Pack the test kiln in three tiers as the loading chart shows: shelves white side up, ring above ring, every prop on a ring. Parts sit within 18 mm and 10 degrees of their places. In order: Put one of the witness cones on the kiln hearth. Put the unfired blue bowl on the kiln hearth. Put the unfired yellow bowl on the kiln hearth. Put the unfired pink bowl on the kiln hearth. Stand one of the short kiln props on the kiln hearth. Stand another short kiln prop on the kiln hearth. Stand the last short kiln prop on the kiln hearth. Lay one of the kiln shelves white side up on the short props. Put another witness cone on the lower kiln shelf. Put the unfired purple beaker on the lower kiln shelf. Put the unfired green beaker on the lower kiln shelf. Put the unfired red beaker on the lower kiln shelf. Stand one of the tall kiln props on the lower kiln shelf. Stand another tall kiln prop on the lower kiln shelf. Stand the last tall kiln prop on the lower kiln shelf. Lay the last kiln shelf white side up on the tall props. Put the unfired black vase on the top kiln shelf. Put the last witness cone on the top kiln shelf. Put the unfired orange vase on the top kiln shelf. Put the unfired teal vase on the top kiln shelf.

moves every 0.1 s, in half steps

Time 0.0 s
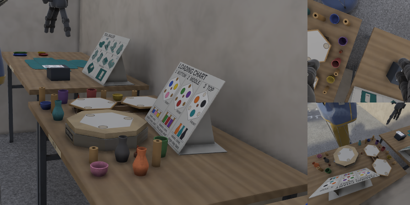C515 R386544728500600500431500572152t500408677i515590678m485590678e445431639

R497498499
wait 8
R502500495t500501500i500499500m500499500
R515516477500494500500t500509500i500491500m500491500
R531532455500488500500t500512500i500488500m500488500
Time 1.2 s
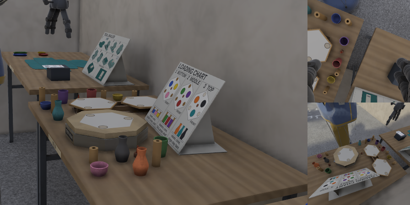C515 R387545726500600500430500571152t500411677i515587679m485587679e447431637

R543544438500482500500t500511499i500489499m500489499
R549546433500480500500t500508499i500490499m500490499e564514459
R551548427500476500500t500507500i500489500m500489500e565514456
R551548427500472500500t500506500i500488500m500488500e562512453
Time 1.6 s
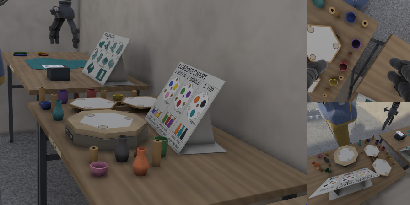C515 R399556711500600501419500558122t500425677i515570678m485570678e460434629

R552548429498470501500t500506500i500488500m500488500
R552546429498470501500t500507500i500488500m500488500
R551544432500468500500t500508500i500488500m500488500
R549544433500466500500t500508500i500488500m500488500e548512453
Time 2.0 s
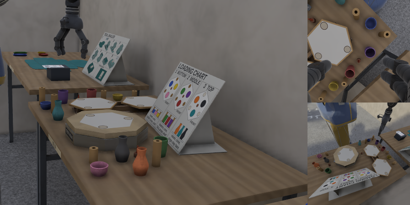C515 R409565698500600501409499541102t500433677i515557678m485557678e473437619

R548544431499466498500t500509500i500488498m500488498e544508453
R549542433499466498500t500509500i500488493m500488493e544512453
R549544433499466498500t500510500i500488487m500488487e546518452
R550542435498466501500t500510500i500488485m500488485e545518451
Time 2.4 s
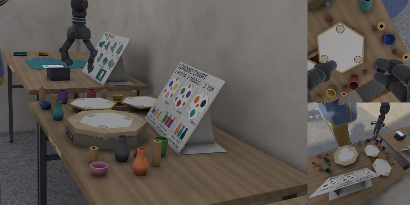C515 R421576682500600501401500514071t500445677i515539668m485539668e482439608

R550544435500466500500t500510498i500489489m500489489e544518449
R551544432500466500500t500512490i500491494m500491494e543520447
R549546433499468498500t500512485i500498498m500498498e543522447
R549548433499468498500t500511485i500497500m500497500e541526448
